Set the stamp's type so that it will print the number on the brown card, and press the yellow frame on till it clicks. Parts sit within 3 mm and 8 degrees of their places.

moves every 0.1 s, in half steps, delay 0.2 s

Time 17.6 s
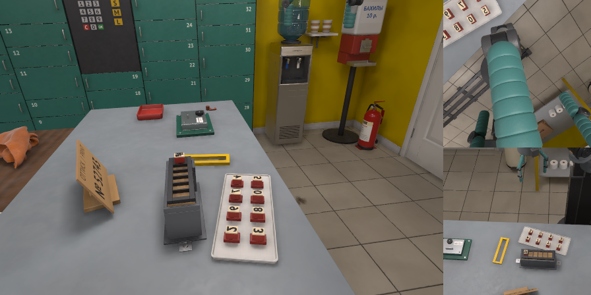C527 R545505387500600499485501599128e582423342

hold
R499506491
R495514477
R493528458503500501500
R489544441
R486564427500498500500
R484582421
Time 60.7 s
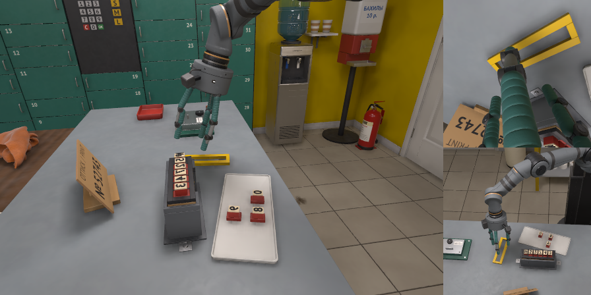C527 R475577415468595496594533507077e536484376

R499500498501502502500
hold
R500500500
hold
R498512501
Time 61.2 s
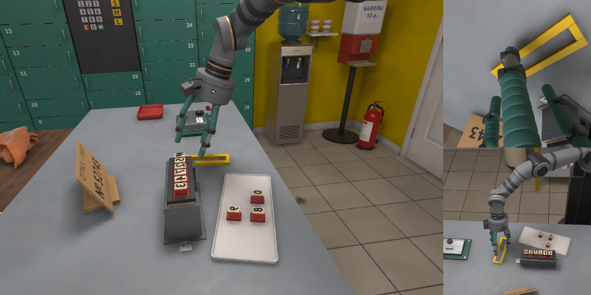C527 R476579415466594499594534500077e535484375

R499524503502500499500
R502534503
R501538502
R501532502
R500520500500502500471
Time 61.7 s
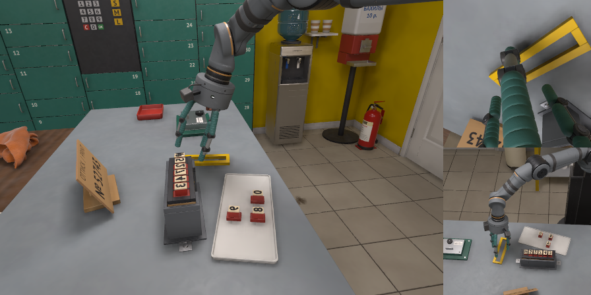C527 R476585415466594500594534500077e535489376

R498508501
R499502498500498500500
R497502499
hold
hold
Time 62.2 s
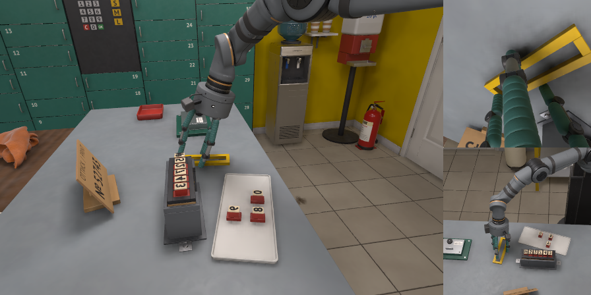C527 R476588415466594499594534501060e535491376

hold
hold
R500480500
R500456500500502500500
R500424493500510500500
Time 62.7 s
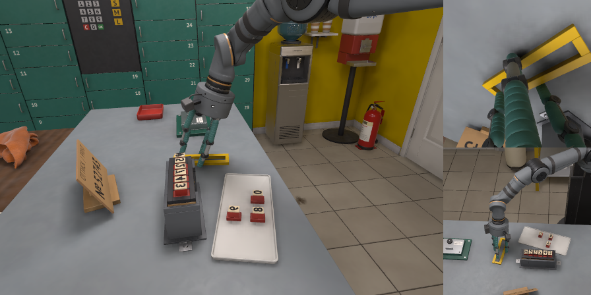C527 R475588415466594499594534501058e535490376

R502404480497522499500
R500394458493548500500
R499396433488572500500
R499412407487586501500
R500434390486590504500
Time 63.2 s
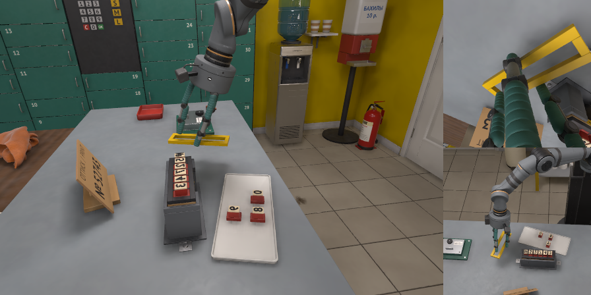C527 R475565410466594506590535475058e535467363

R499460383487590506500
R500480385490586506500e498474370
R500502392491582508500e497498380
R501520398493578507500
R500534427496558505500
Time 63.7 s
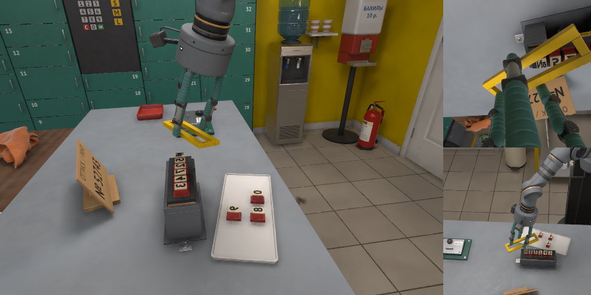C527 R475553381471593521541532414058e536454329

R499540463499530503500
R498530489498510501500
hold
hold
hold
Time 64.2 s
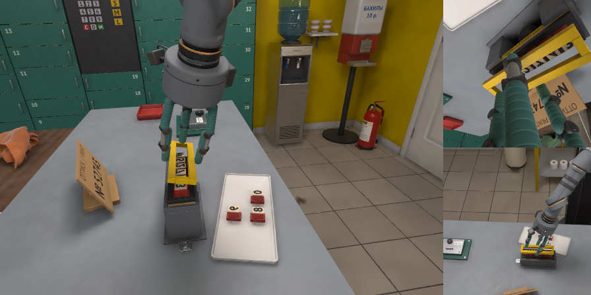C527 R475560368477593528507530405058e533458320

hold
hold
hold
hold
hold
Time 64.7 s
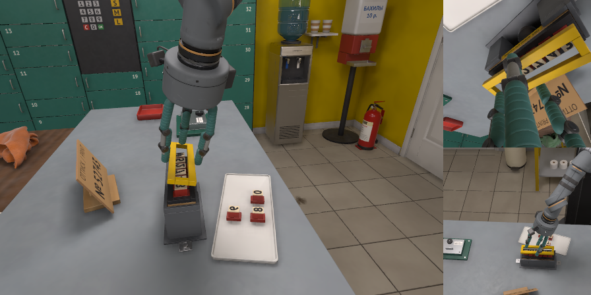C527 R475560368477593528507530405058e533458320

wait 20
R500502500
R499506498502498499500
R499508498
R499506498
R499504498
R500504496
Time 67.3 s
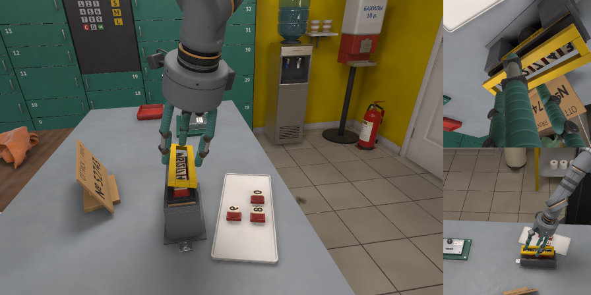C527 R475562367477593528508531405058e533459320

R500502496503498501500
R500502496506500501500
R496502498506500501500
R493502500
R494504501
